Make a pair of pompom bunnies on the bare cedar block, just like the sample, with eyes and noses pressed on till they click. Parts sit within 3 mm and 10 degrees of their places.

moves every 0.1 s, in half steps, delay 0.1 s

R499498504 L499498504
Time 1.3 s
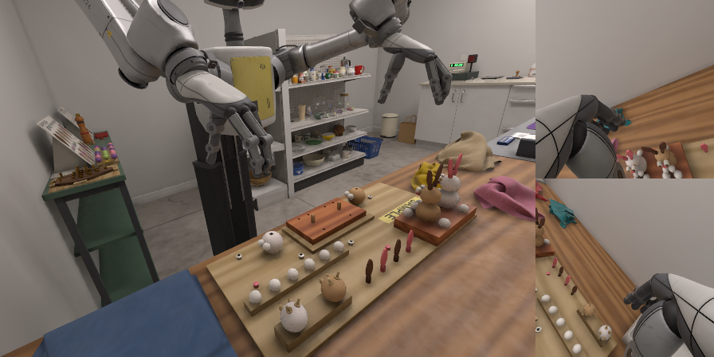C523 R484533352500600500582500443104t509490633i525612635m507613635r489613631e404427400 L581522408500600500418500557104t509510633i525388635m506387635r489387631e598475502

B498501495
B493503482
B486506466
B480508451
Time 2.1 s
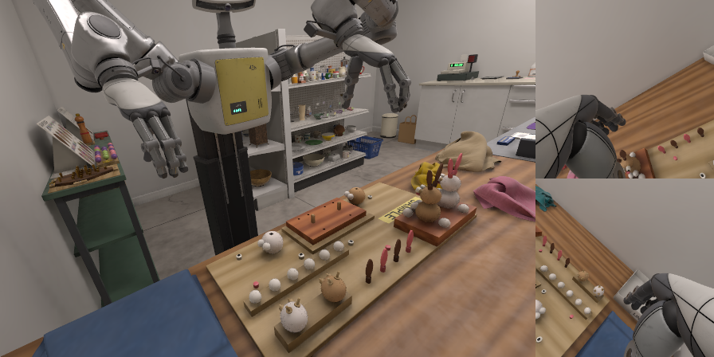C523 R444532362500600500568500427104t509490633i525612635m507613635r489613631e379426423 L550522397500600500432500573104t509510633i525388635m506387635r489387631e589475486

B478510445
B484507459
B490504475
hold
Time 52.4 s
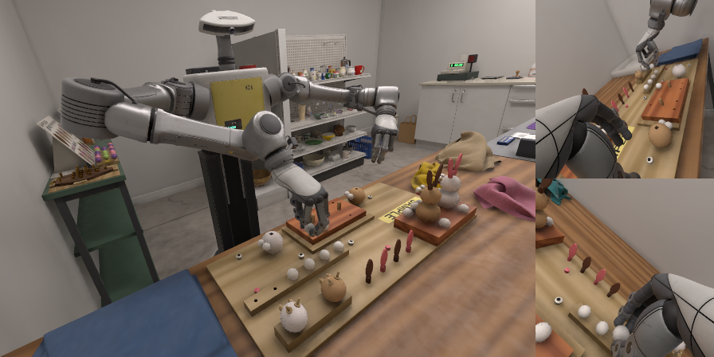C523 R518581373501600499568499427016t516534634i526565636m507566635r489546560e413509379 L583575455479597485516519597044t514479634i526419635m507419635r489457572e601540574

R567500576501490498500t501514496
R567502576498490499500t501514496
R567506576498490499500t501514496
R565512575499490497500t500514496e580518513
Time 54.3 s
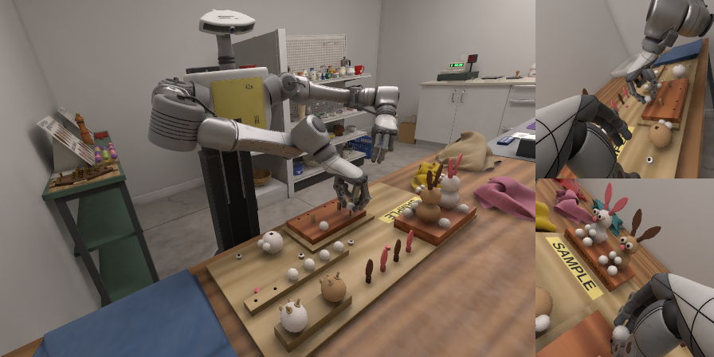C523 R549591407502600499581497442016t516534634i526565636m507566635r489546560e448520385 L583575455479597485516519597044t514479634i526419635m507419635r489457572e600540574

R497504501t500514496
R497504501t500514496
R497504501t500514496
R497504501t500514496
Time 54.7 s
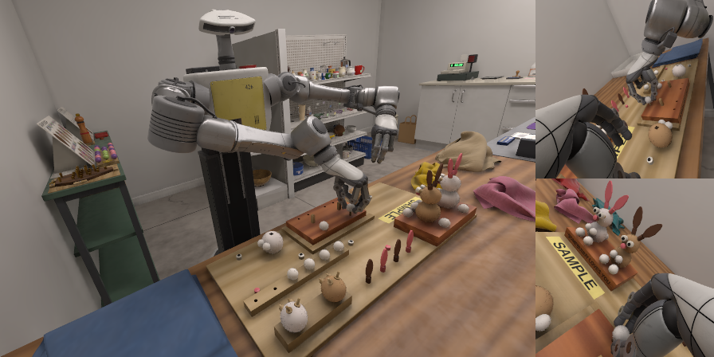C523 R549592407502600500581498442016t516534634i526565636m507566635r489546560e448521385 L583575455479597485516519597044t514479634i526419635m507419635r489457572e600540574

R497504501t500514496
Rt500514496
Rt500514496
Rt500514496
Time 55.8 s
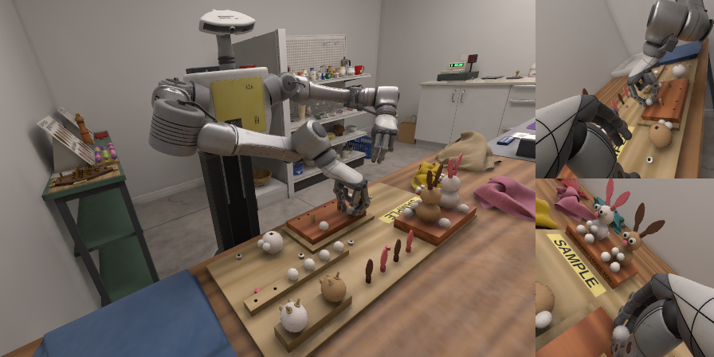C523 R549594407503600500581498442016t516533634i526565636m507566635r489546560e448523385 L583575455479597485516519597044t514479634i526419635m507419635r489457572e600540574

R497502501t500499500i500501500m500501500
hold
Ri500501500m500501500
R497492501t500499500i500501500m500501500
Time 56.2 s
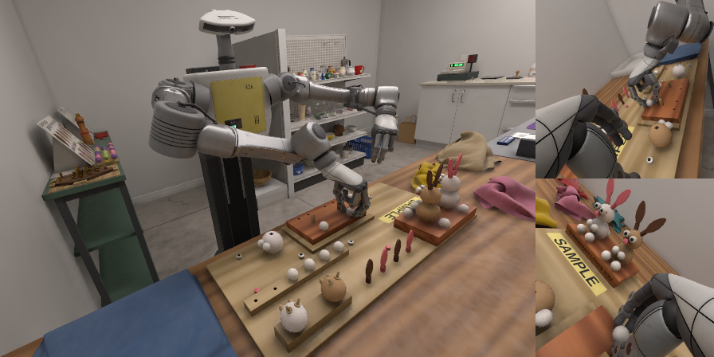C523 R549595407503600500581498442019t515531634i526566636m507567635r489546560e447523385 L583575455479597485516519597044t514479634i526419635m507419635r489457572e600540574

R497482501t500497500i500503500m500503500
R495470497500502500500t499494500i499508500m500507500r500499503e499472497
R488462492502504501500t499496500i500507500m500506500r500498506
R478460478502508501500t500499500i500504500r500497507
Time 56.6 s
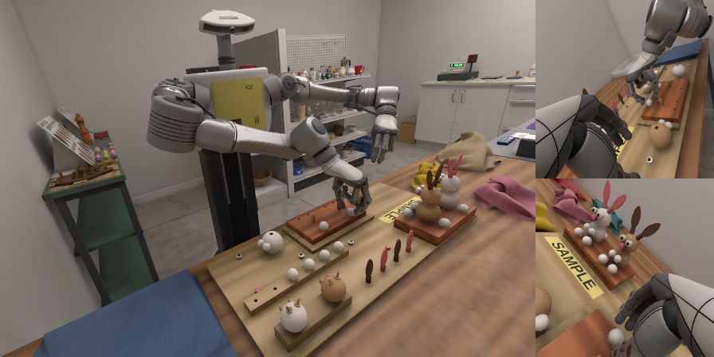C523 R549590406503600501581498441031t515527634i526574636m507573635r489545563e447519384 L583575455479597485516519597044t514479634i526419635m507419635r489457572e601540574

R465464462500510500500r500499506
R449474444500512500500r500500505
R438482434502514501500r500500503e439480483
R434490429501512503500e435482485
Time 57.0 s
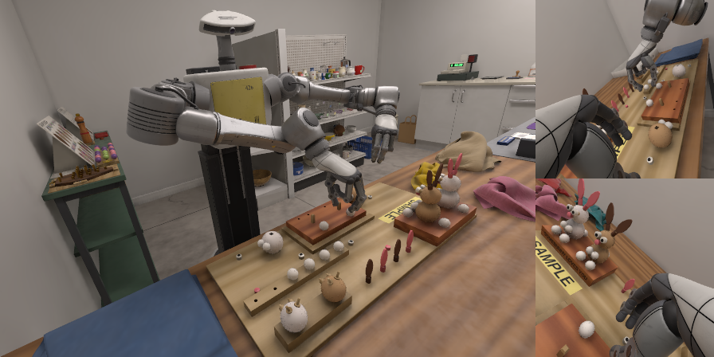C523 R539584395503600501575499434031t515527634i526574636m507574635r489544570e436514381 L583575455479596485516519597044t514479634i526419635m507419635r489457572e601540574

R437494429499510502500r500500501e436484488
R435498428499512502500
R435496428499512502500
R434500427500510500500
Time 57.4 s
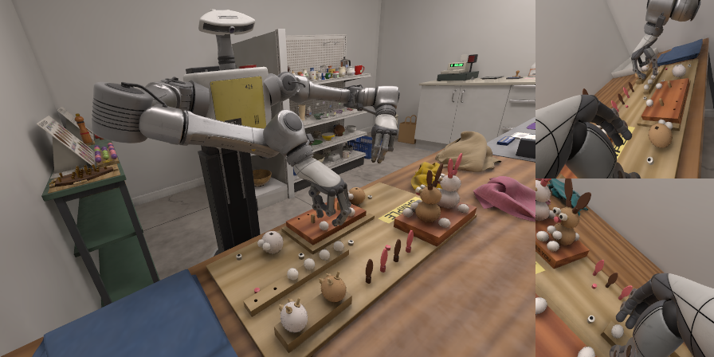C523 R526583380502600500569499428031t515527634i526574636m507574635r489544571e421511379 L583575455479596485516519597044t514479634i526419635m507419635r489457572e600540575

R435502428500510500500e442490500
R435508428501512503500
R439512430499512502500
R441524437499512502500
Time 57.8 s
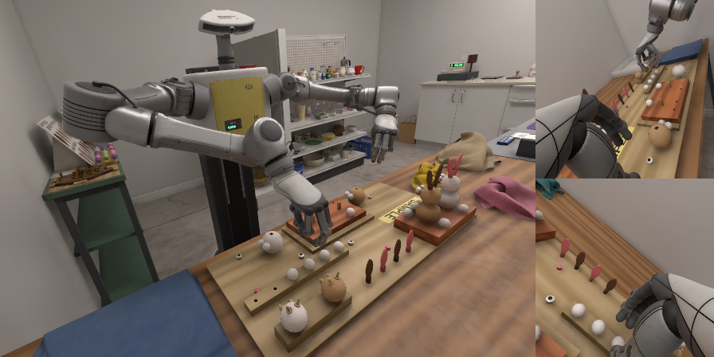C523 R512585364501600500563500423031t515527634i526574636m507574635r489544571e409510379 L583575455479596485516519597044t514479634i526419635m507419635r489457572e600540575

R449532444499512502500
R465532462500512500500
R478526478500508500500
R490512493
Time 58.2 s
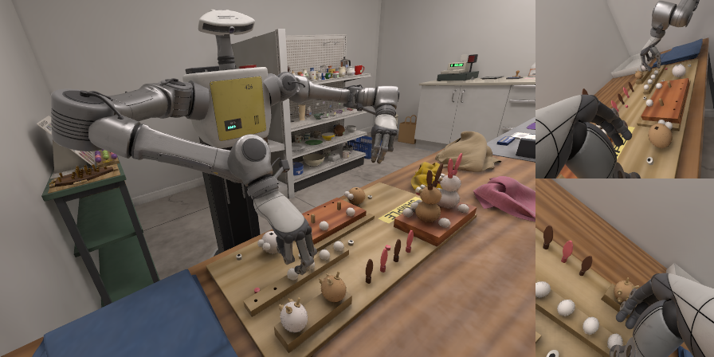C523 R505591355500600501557500418031t515527634i526574636m507574635r489544571e404513380 L583575455479597485516519597044t514479634i526419635m507419635r489457572e600540574

hold
R499498502500502500500
hold
hold
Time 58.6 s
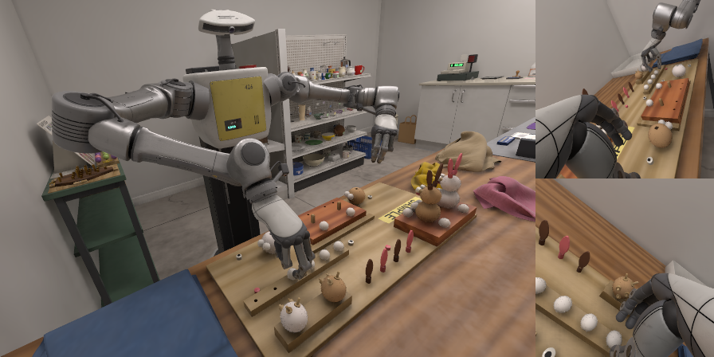C523 R504592355500600501556501417031t515527634i526574636m507574635r489544571e403514380 L583575455479597485516519597044t514479634i526419635m507419635r489457572e600540574

R497502501
R497506501
R497510501498500499500
R497514501e508504498
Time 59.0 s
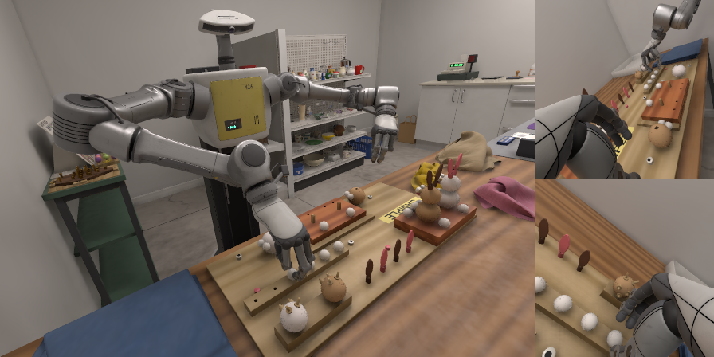C523 R504593355500600500556500417031t515527634i526574636m507574635r489544571e404515380 L583575455479597485516519597044t514479634i526419635m507419635r489457572e600540574

R499516502e511508498
R500514500t500502500i500497500m500498500
R497512501t501505500i500494500m500495500
R497506501i500494500m500495500
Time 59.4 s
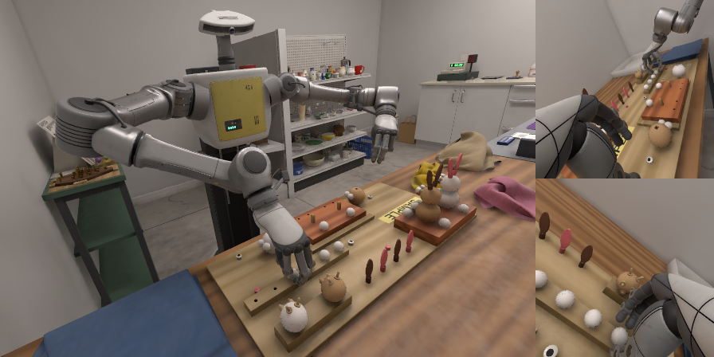C523 R504597354500600500556500417026t515529634i526571636m507572635r489544571e404517380 L583575455479597485516519597044t514479634i526419635m507419635r489457572e601540574

Rt501504500i500494500m500495500
Rt501504500i500494500m500495500
Rt501504500i500494500m500495500
Rt500502499i499498499m500499499
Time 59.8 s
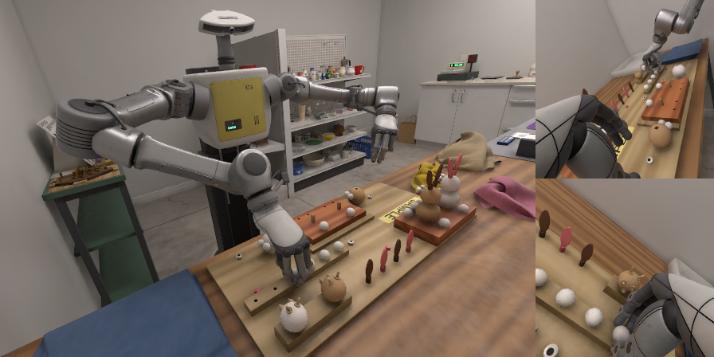C523 R504598354500600500556500417018t515532635i526565636m507567636r489544571e404517380 L583575455479597485516519597044t514479634i526419635m507419635r489457572e601540574

Rt501508497i499497498m500497498r500500498
Rt501514496i499495498m500495498r500500497
R499494502t501515496i499493498m500494498r500500497
R499488502t501514496r500500497
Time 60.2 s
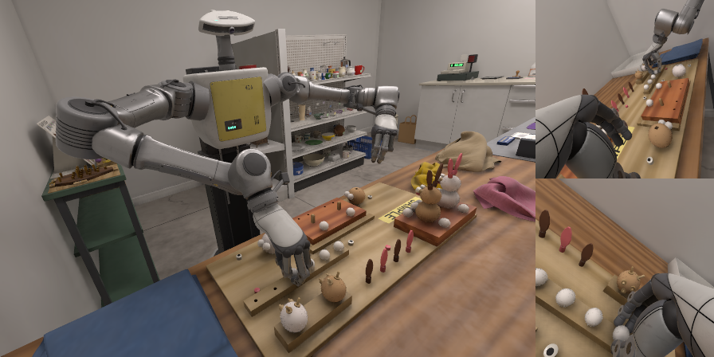C523 R504598354500600500556500417016t516534634i526565636m507567636r489544569e404517380 L583575455479597485516519597044t514479634i526419635m507419635r489457572e601540574

R497476501t501513497i498492498m500493497r500500497
R498468503t501513497r500500497
R499462509500502500500t501513496r500501497
R503460521500506500500t501513496r500501497
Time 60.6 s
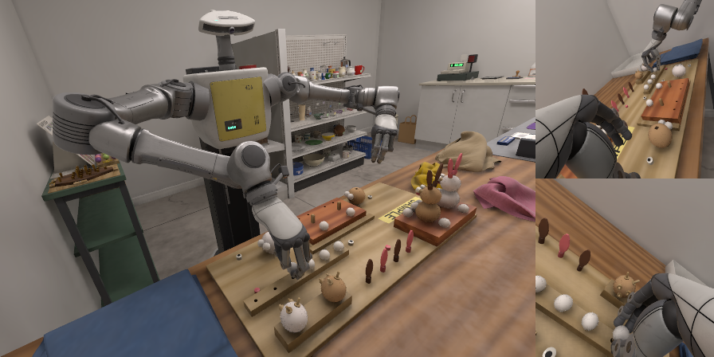C523 R504593355500600500556500417016t516534634i526565636m507567635r489544565e404515380 L583575455479597485516519597044t514479634i526419635m507419635r489457572e601540574

R507464548499512502500t501513496r500501497
R510470572497516501500t501513496r500501497e528486497
R513480593498516499500t501513496
R515488604500516500500t501513496r500501499
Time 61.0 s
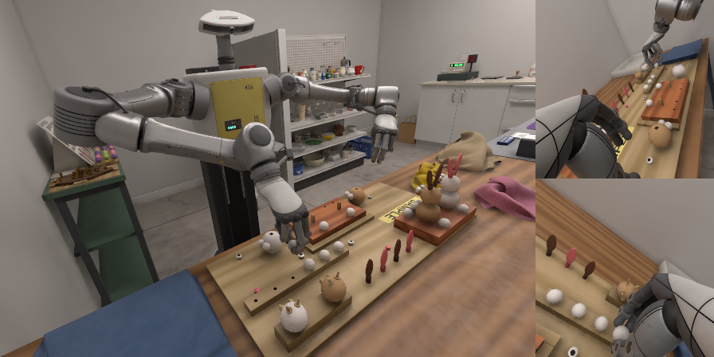C523 R506586366501600499548498412016t516534634i526565636m507567635r489545561e406512380 L583575455479597485516519597044t514479634i526419635m507419635r489457572e601540574

R517496610499516502500t501513496
R519500609499516502500t501513496e576518498
R517506608500516500500t501513496e583522502
R516510605500516500500t501513496e585524506
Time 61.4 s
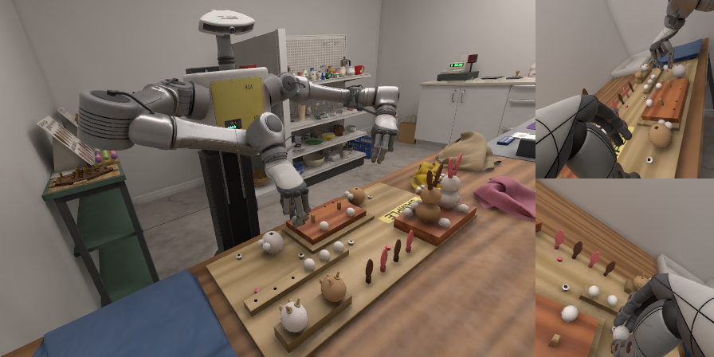C523 R510585389501600498537497407016t516534634i526565636m507567635r489546561e417514379 L583575455479597485516519597044t514479634i526419635m507419635r489457572e601540574

R512518590500516500500t501513496
R508524568499516502500t501513496
R502522540499512502500t501513496
R501514517t501513496
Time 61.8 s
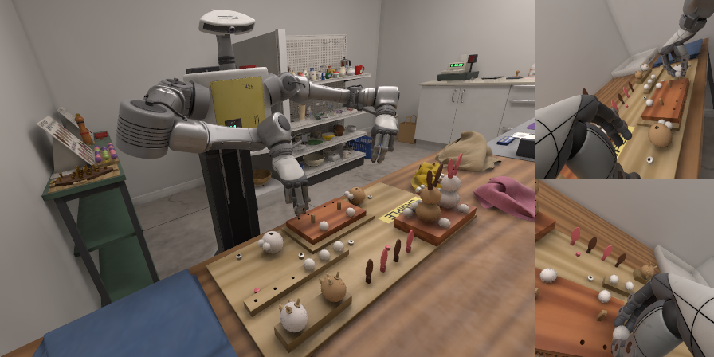C523 R512589406501600497526497403016t516534634i526565636m507567635r489546561e433521381 L583575455479597485516519597044t514479634i526419635m507419635r489457572e600540574

R498506506t501513496
Rt501513496
Rt501513496
Rt500513496
Rt500513496
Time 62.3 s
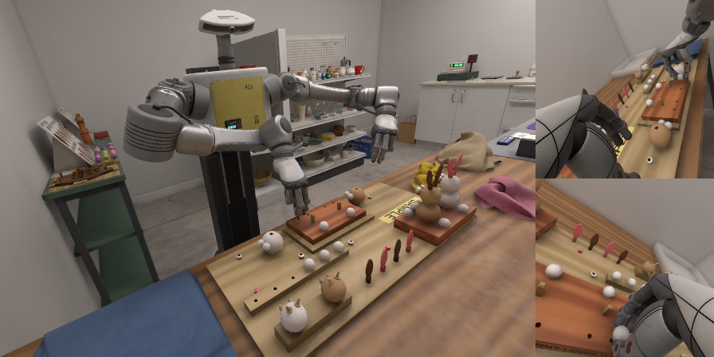C523 R513590407500600497525497403016t516534634i526565636m507567635r489546561e436523382 L583575455479597485516519597044t514479634i526419635m507419635r489457572e600540574

R497500501501500498500t500513496
R497500501501500496500t500513496
R497500501499500494500t500513496
R496500502499500494500t500513496
R496502502500500493500t500513496
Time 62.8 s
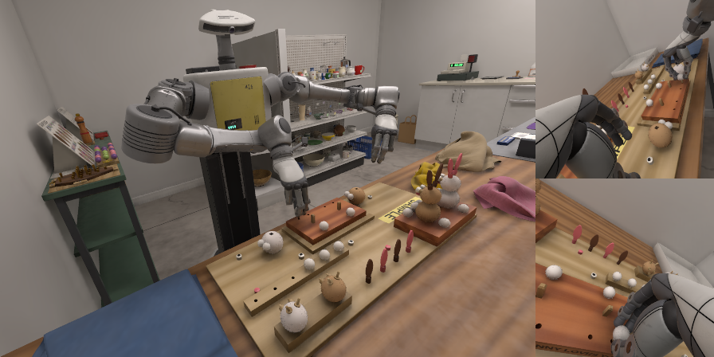C523 R513591407503600496525496403016t516534634i526565636m507567635r489546561e434524381 L583575455479597485516519597044t514479634i526419635m507419635r489457572e600540574

R496502502500500493500t500513496
R497504501499500494500t500513496
R497506501501500496500t500513496
R497506501t500513496
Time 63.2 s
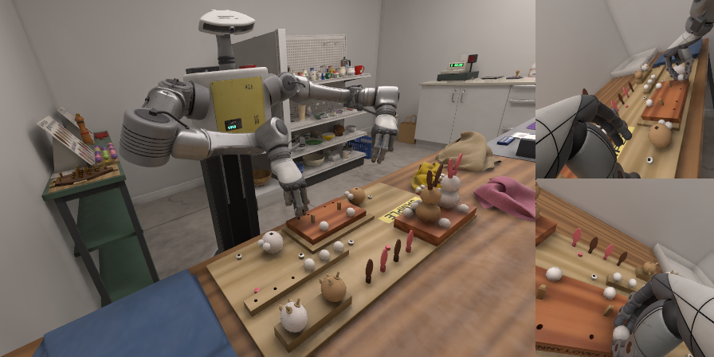C523 R513592407507600496525494403016t516534634i526565636m507567635r489546561e433526381 L583575455479597485516519597044t514479634i526419635m507419635r489457572e600540574

R497504501t500513496
R497502501t500513496
Rt500513496
Rt500513496
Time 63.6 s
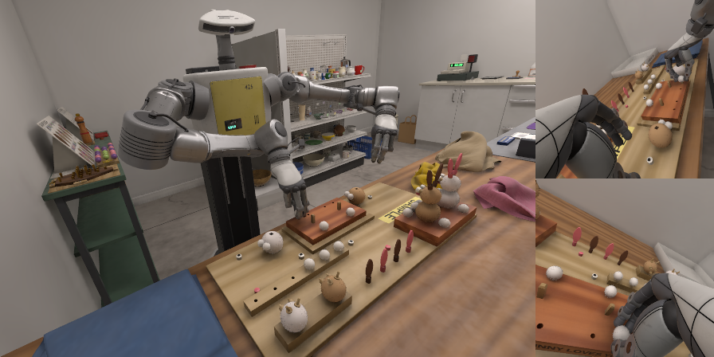C523 R513593407508600497525495403016t516534634i526565636m507567635r489546561e432527381 L583575455479597485516519597044t514479634i526419635m507419635r489457572e600540574

Rt500513496
Rt500513496
R497500501t500513496
R497504501t500513496
R498506499t500513496
R500508500t500510497i499495498m499495498
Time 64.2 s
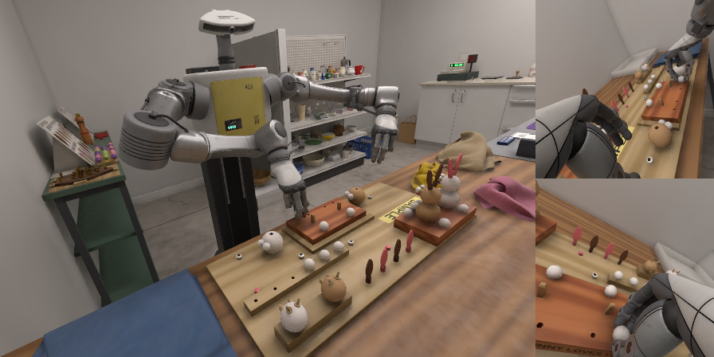C523 R513593407508600497525495403016t516534634i526565636m507567635r489546561e432527381 L583575455479597485516519597044t514479634i526419635m507419635r489457572e600540574

R499506502t500503499i500498499m500498499
Rt500499500i500501500m500501500
R497500501
Ri500501500m500501500
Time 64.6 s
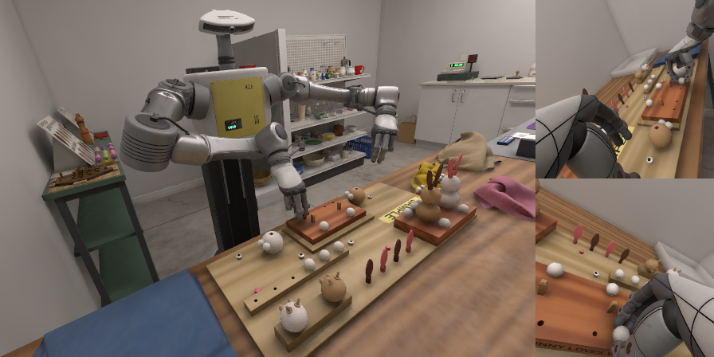C523 R513594407508600497525495403018t516532634i526565636m507567635r489546561e432528382 L583575455479597485516519597044t514479634i526419635m507419635r489457572e600540574

R497492501t500499500i500501500m500501500
R497482501t500497500i500503500m500503500
R496470499t499494500i499508500m500506500r500499503e496474495
R494462494502496501500r500499506
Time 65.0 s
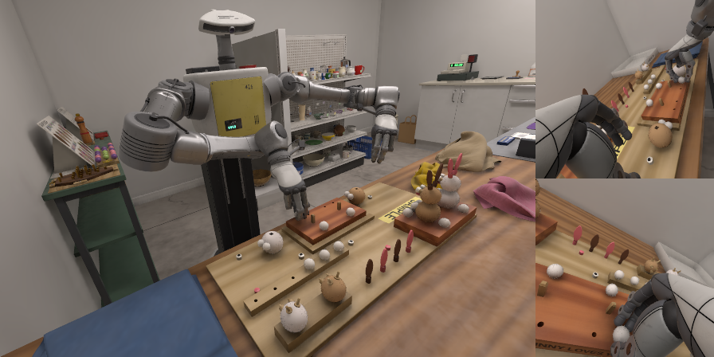C523 R513592407508600497525495403023t515530634i526568636m507570635r489546561e432525381 L583575455479597485516519597044t514479634i526419635m507419635r489457572e600540574

R495460475501492503500t500498500r500499506
R498462453501488503500r500499506
R500472432501484503500t500501500r500499505
R502482415501482503500r500499503e450464493
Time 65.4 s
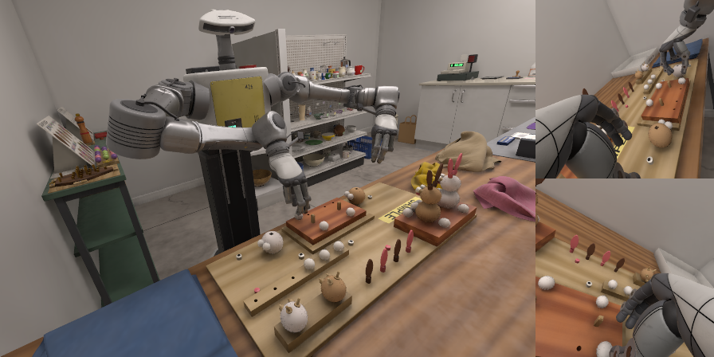C523 R512585402507600498530496405032t515527634i525574636m507575635r489544568e427519380 L583575455479596485516519597044t514479634i526419635m507419635r489457572e600540574

R500490406499482504500
R501496405501484503500r500500501
R501502405501484503500
R500510406501484503500e472492498
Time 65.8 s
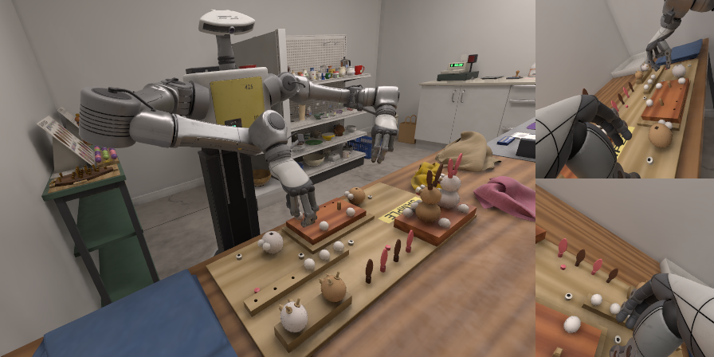C523 R513583383503600499542498409031t515527634i525575636m507575635r489544571e417513379 L583575455479597485516519597044t514479634i526419635m507419635r489457572e600540574

R500526418501484503500e484504499
R501536431499484502500e492512497
R500536454500486500500e496522499
R498528474500490500500e501518498
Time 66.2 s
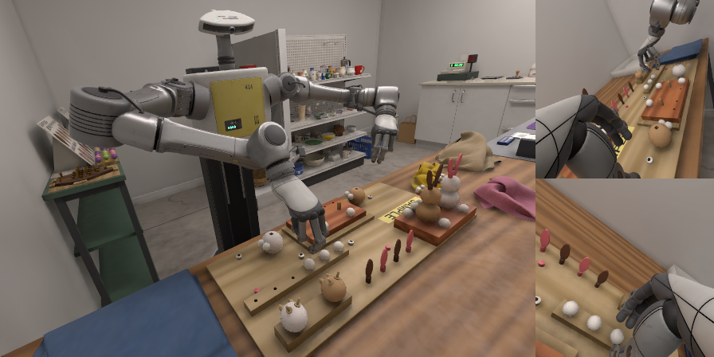C523 R514588365500600500553500415031t515527634i525575636m507575635r489544571e414513379 L583575455479597485516519597044t514479634i526419635m507419635r489457572e601540574

R497516491
hold
hold
hold
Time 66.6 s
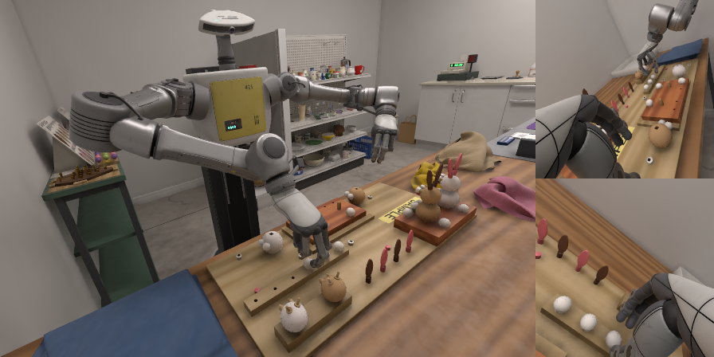C523 R514592361500600500557500418031t515527634i525575636m507575635r489544571e413515379 L583575455479597485516519597044t514479634i526419635m507419635r489457572e600540575

R497502501
R498506499
R498512499
R499516502
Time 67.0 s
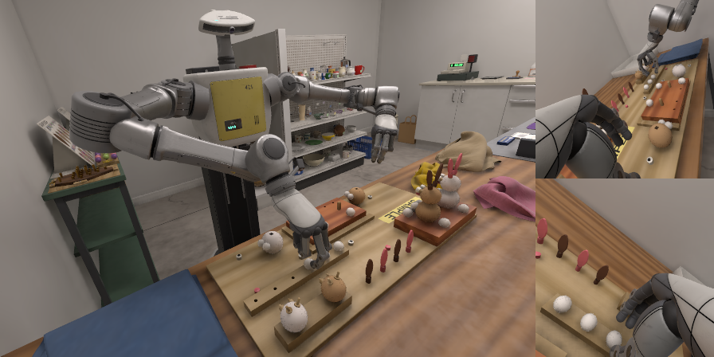C523 R514593361500600500556500417031t515527634i525575636m507575635r489544571e413515379 L583575455479597485516519597044t514479634i526419635m507419635r489457572e600540574

R499516502
R497514501t500501500i500497500m500498500
R497512501t501505500i500494500m500495500
R497508501i500493499m500495500
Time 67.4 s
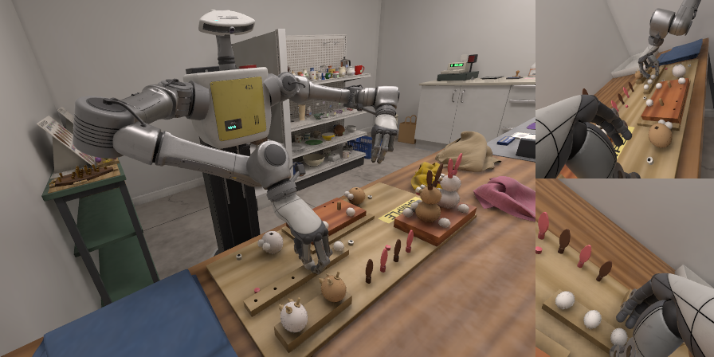C523 R514597361500600500557500417029t515528634i525573636m507573635r489544571e414518379 L583575455479597485516519597044t514479634i526419635m507419635r489457572e600540574

Rt501504500i500493499m500495500
R497500501t501503500i500494500m500495500
Rt501503500m500495500
Rt500501500i500500499m500499500
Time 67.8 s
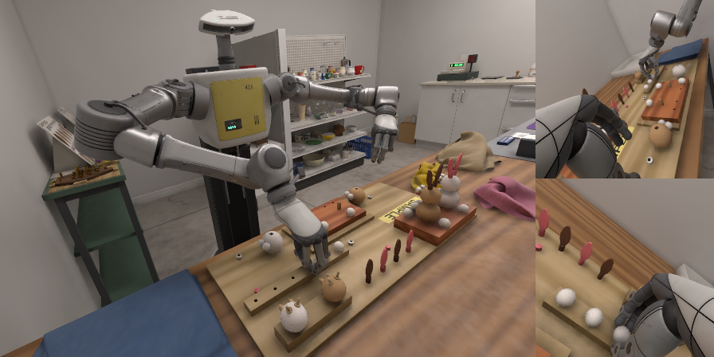C523 R514598361500600500556500417019t515532634i525566635m507568636r489544571e414519379 L583575455479597485516519597044t514479634i526419635m507419635r489457572e600540574

Rt501507498i500498498m500498498r500500499
R497498501t501513496i499496498m500496497r500500497
R497494501t501515495i499494498m500494497
R497486501t501513496r500500497
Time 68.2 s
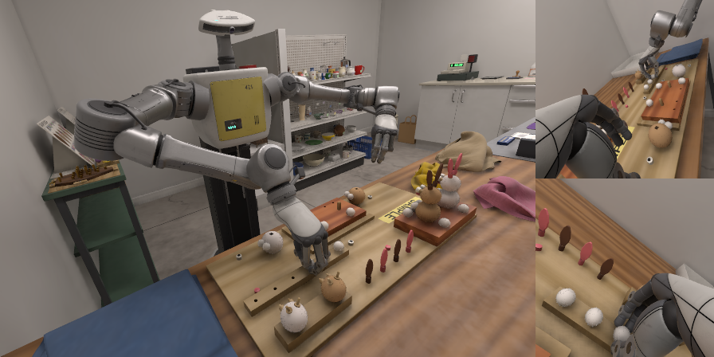C523 R514598361500600500556500417017t516533634i526565635m507567635r489544570e414519379 L583575455479597485516519597044t514479634i526419635m507419635r489457572e601540574

R497478501t501512496i499493498m499493497r500500497
R499470502t501512497r500500497
R498462503t501512497r500500497
R499456509500498500500t501512497r500501497
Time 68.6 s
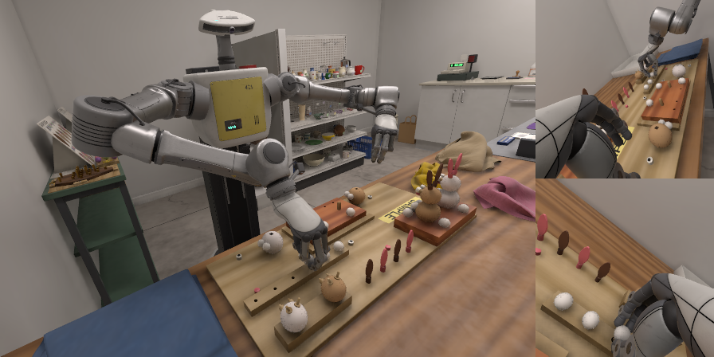C523 R514594361500600500556500417016t516534634i526564635m506567635r489544566e413517379 L583575455479597485516519597044t514479634i526419635m507419635r489457572e601540574

R500454524500492500500t501512497i499495499r500501497e500466500 Le501504496
R504452544500488500500t501512497r500501497
R506460567498486499500t500512497
R508474585498484499500t500512496r500501498
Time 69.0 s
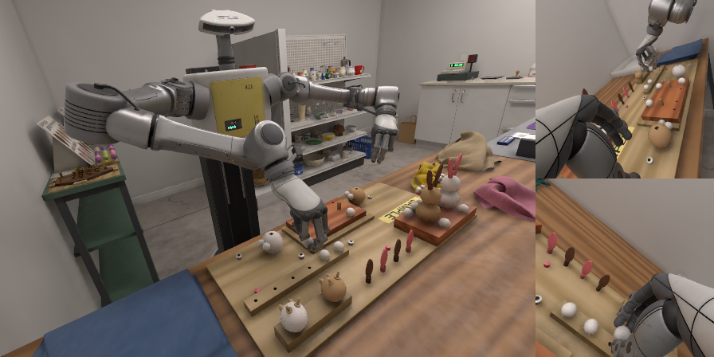C523 R514584366500600500560500420016t516534634i526564635m506567635r489545562e412510379 L583575455479597485516519597044t514479634i526419635m507419635r489457572e600540574

R509488595500484500500t500512496i499494498
R511496599501484498500t500512496r500501499e524502500
R510500600501484498500t500512497
R510502600500482500500t500512497m501493498
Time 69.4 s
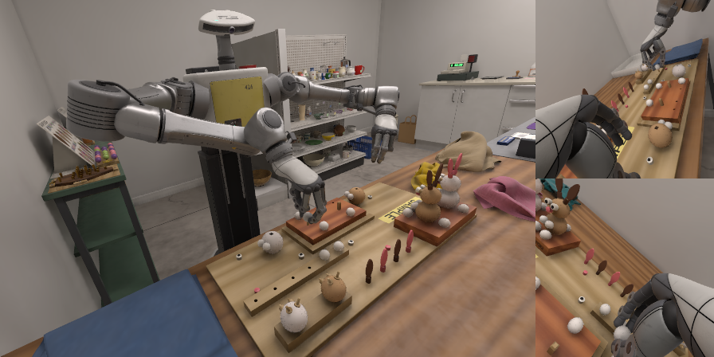C523 R517581388502600499570498429015t516534634i526564635m506567635r489546560e416510379 L583575455479597485516519597044t514479634i526419635m507419635r489457572e600540574

R509510595500482500500t500512496
R509522588500484500500t500512496
R506534567500486500500t500512496e532534502
R503538545501488498500t500512496e522532503
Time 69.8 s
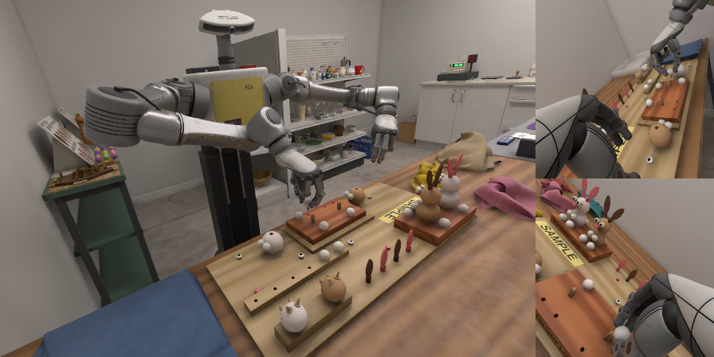C523 R519583406502600498578497437016t516534634i526564635m507567635r489546560e422514379 L583575455479597485516519597044t514479634i526419635m507419635r489457572e600540574

R500530524t500512496
R499518509500498500500t500512496
R496510502t500512497
Rt500512497
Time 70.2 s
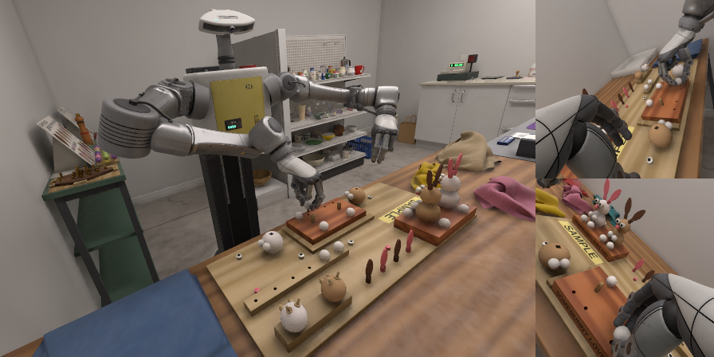C523 R520590412502600498581497441016t516534633i526564635m507567635r489546560e425520380 L583575455479597485516519597044t514479634i526419635m507419635r489457572e600540574

Rt500512497
Rt500512496
Rt500512496
Rt500512496
